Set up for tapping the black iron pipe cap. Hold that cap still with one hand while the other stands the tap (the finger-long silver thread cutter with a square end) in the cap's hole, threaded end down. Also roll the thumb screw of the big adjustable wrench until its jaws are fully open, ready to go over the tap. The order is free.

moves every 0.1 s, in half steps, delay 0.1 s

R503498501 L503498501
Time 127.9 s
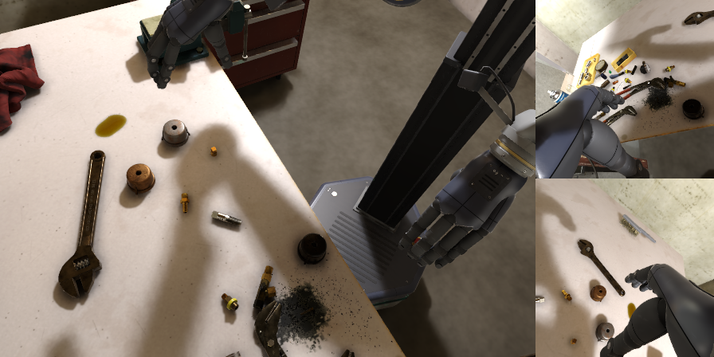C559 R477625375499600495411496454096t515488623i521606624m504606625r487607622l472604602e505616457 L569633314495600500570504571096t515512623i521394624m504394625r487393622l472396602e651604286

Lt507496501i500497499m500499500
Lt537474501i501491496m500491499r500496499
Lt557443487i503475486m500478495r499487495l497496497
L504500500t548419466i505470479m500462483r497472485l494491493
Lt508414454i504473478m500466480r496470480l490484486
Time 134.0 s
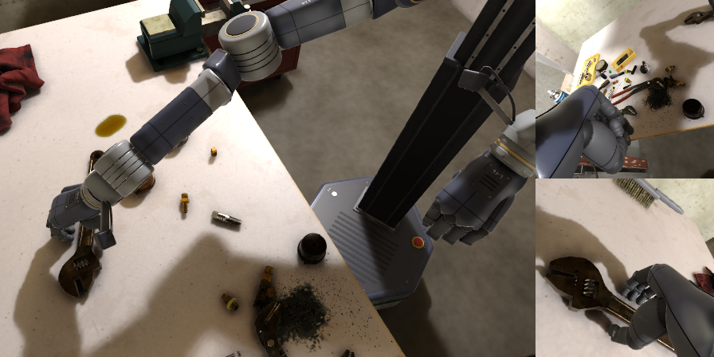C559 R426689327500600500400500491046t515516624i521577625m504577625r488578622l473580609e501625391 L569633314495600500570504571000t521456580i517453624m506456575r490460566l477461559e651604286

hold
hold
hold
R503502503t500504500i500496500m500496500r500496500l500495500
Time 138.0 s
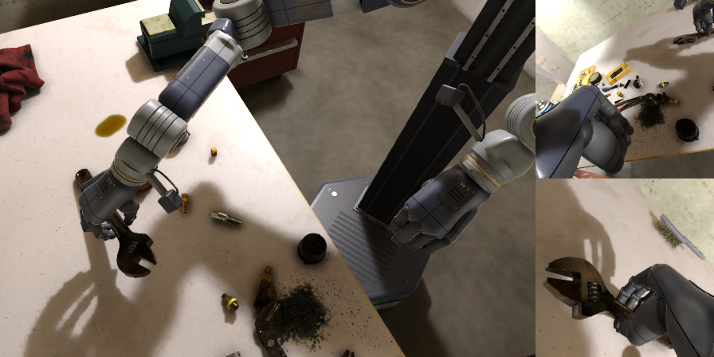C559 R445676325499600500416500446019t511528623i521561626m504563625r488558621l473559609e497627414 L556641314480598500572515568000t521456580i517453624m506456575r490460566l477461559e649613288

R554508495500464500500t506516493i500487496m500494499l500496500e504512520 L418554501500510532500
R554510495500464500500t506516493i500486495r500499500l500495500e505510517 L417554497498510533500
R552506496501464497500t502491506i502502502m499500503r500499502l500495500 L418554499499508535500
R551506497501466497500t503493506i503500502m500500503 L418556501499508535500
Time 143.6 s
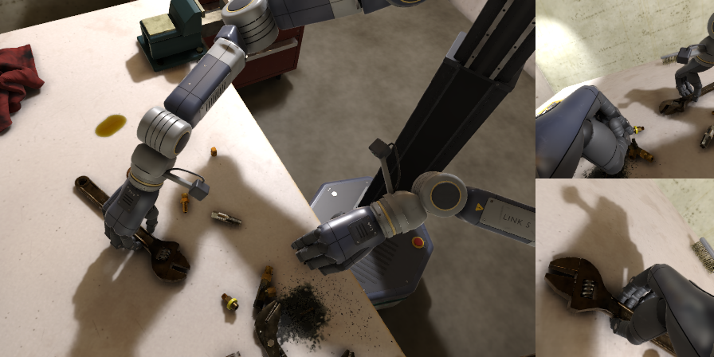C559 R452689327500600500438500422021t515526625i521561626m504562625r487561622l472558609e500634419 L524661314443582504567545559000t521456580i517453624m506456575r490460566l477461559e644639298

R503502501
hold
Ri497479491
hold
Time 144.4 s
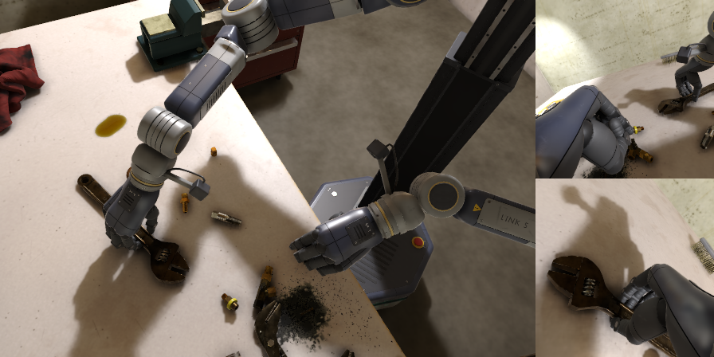C559 R452689327500600500438500422020t516527624i520561626m504561625r488561622l472557609e500634419 L523662313443582504567544559000t521456580i517453624m506456575r490460566l477461559e644639299

R520466496500496500500 L470518501500502506500
R532464494501490502500 L467522503499502507500
R546474490501486502500 L467524503499502507500
R551488488500484500500t501536485i500477491m501489495 L466526501500502506500
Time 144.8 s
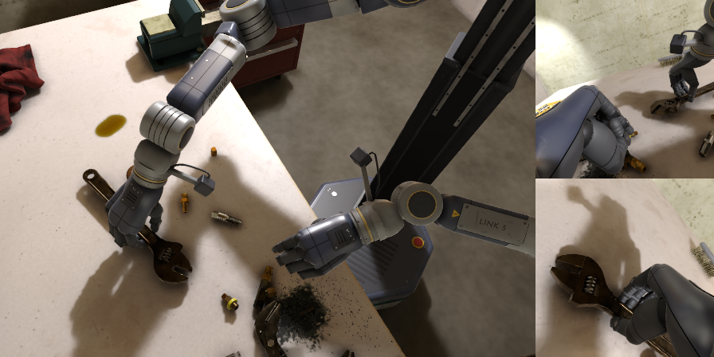C559 R455685326500600500440501420019t517527624i520562626m503561626r488560621l472557609e500633420 L516665313440580505567547558000t521456580i517453624m506456575r490460566l477461559e639643302

R549500489499484498500e503504501 L463526500500502506500e470510521
R541506490500486500500e503504501 L463524500499502507500e468510522
R530512494500492500500e504508499 L464524502499502509500e469514525
R520514496500496500500e505510496 L464524502e469516530
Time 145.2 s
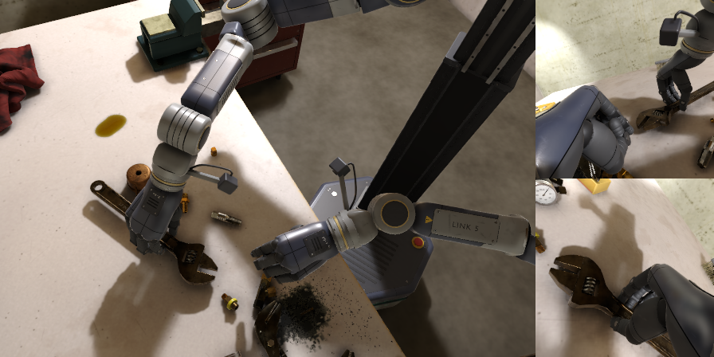C559 R465685323500600500450500413020t517527624i521562626m504561626r488560621l472557609e501635421 L506672313436577505565550557000t521456580i517453624m506456575r490460566l477461559e633646307

R510514498e505508496 L468522502500500506500e471514529
R506514500e502506495 L475518502500502506500e476512525
R503508501e502504495 L483512500
R503504503500500500500t500537484e500502496 L492506501499500503500
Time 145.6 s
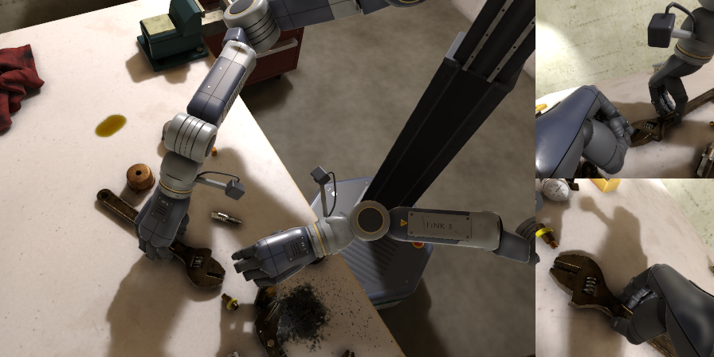C559 R467689323500600500452500412020t517527624i521562626m504561625r488560621l472557609e502637421 L498677314433574507564553556000t521456580i517453624m506456575r490460566l477461559e627649312

Re500502496 L497502499
hold
R503506501
L503498501
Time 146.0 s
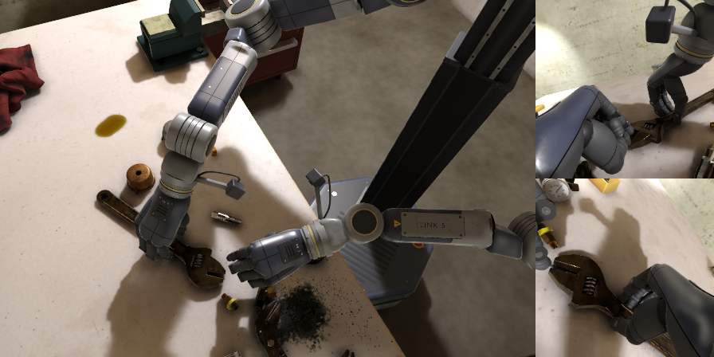C559 R467689323500600499452499412020t516527624i521562626m504561625r488560621l472557609e502637421 L497678314432573506563554556000t521456580i517453624m506456575r490460566l477461559e626650314

hold
hold
hold
L504498500
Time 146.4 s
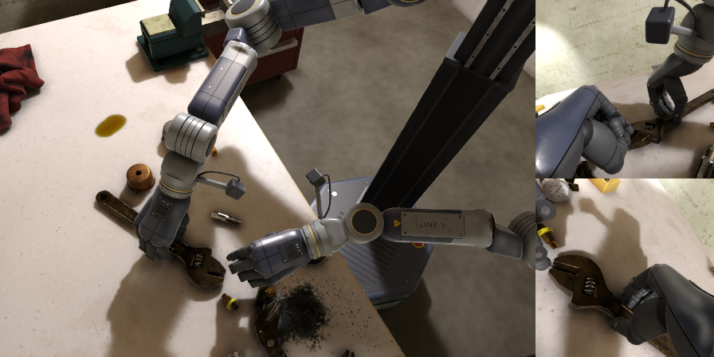C559 R467689323500600499452499412019t516527624i521561626m504561625r488560621l472557609e502637421 L497678314432573506563554556000t521456580i517453624m506456575r490460566l477461559e626650314

hold
hold
hold
L489504500
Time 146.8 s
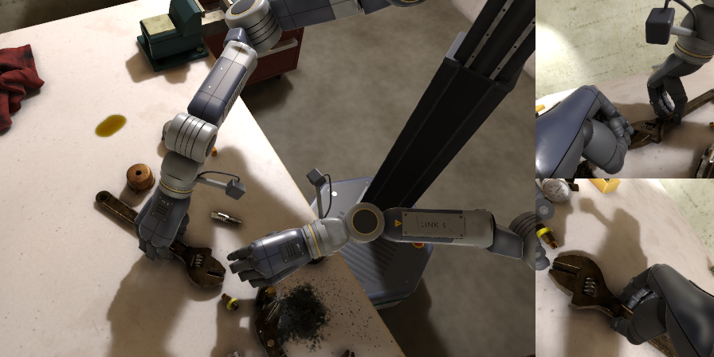C559 R467689323500600499452499412019t516527624i521561626m504561625r488560621l472557609e502637421 L497678314432573506563554556000t521456580i517453624m506456575r490460566l477461559e626650314

L476508499
L459512499
Rt500537485i499478491 L450518499
L457516500
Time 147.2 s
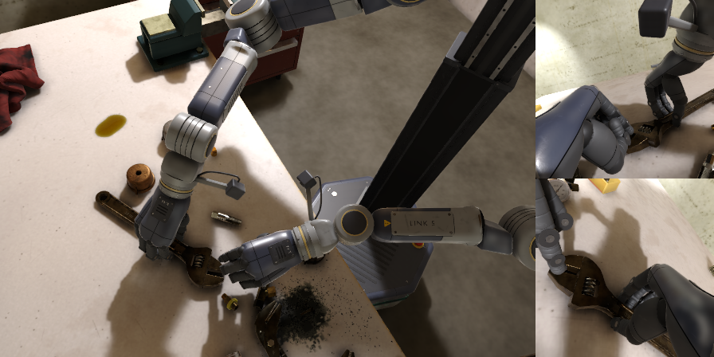C559 R467689323500600499452499412019t516527624i521561626m504561625r488560621l472557609e502637421 L493680313432573506563554556000t521456580i517453624m506456575r490460566l477461559e620649317

L470514499
L487524499
L494536502
L477528513e463498547
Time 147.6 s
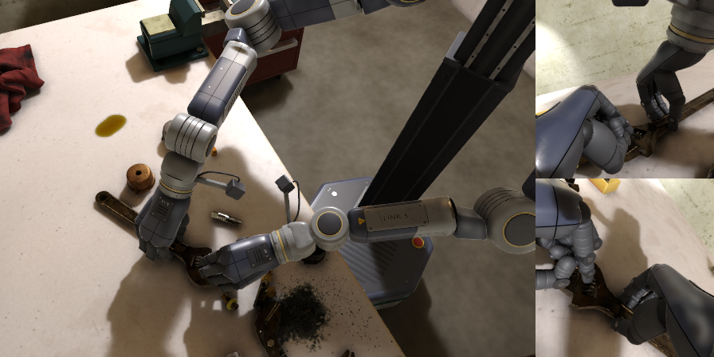C559 R467689322500600499452499412020t515527625i519561626m504561625r488560621l472557609e502637421 L484685313432573506563554556000t521456580i517453624m506456575r490460566l477461559e612649325

L461520526i500499500
L470504527
R510506492t500536485i502476490r500499500 L491490516
L518482497i501504499
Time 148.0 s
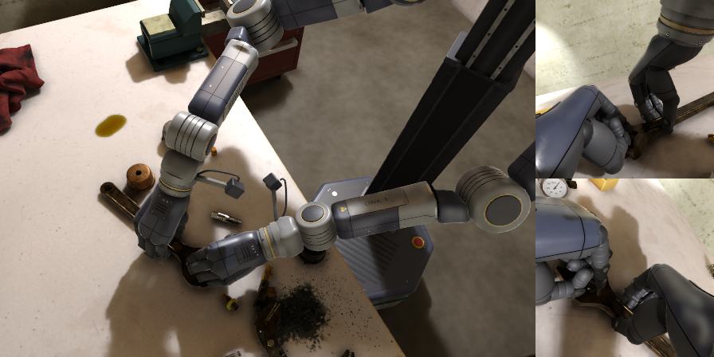C559 R466689323499600500451499413019t515527624i518562626m504561625r488559621l472557609e502637421 L478686315432573506563554556000t521456580i517450625m506456575r490460566l477461559e605647332

Ri499478491 L543484478
R512504502i493481492r500495498 L543506483i500501500
L521526494i499499500
R504504505t505537485 L489526509e477504539
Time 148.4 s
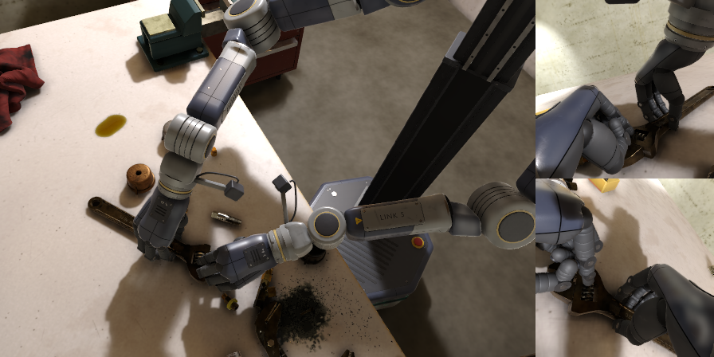C559 R467689322499600500452500412020t512526624i524560626m504561625r488562622l472557609e502637421 L483685313432573506563554556000t521456580i518453624m506456575r490460566l477461559e612650327

L466522522e452478536
Ri500479491r501495499 L463516526i500498501e450468526
R504506494 L480502521e479486513
Rt507538484r500497499 L501484504e505504496
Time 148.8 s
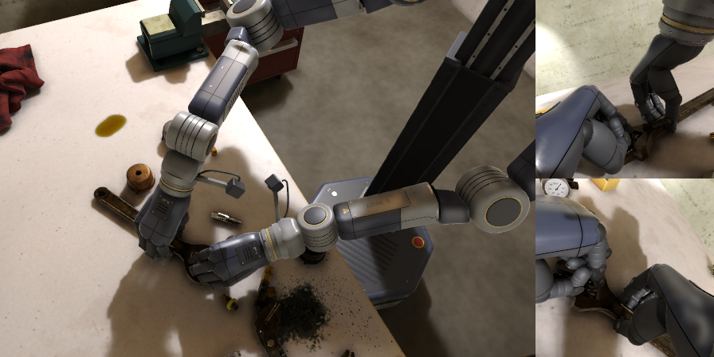C559 R467689323499600500452500412020t512526624i520561626m504561625r487560622l472557609e502637421 L478686316431572506562555556000t521456580i517450625m506456575r490460566l477461559e605647333

L524480490i500503499
R508504499 L544486480
L539508484
L517528493
